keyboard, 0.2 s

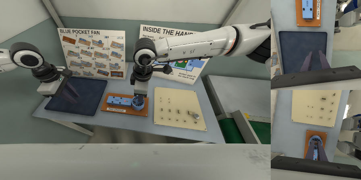R 28 408 233, 1 100 0, -14 0 -99, 13. L -322 422 240, 1 100 0, 3 0 -100, 29. Base. Head 0 55. Camera 493, 0 82 57, 100 0 0

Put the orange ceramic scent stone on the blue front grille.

R> a10 f1 w1 x5 L> a2 f1
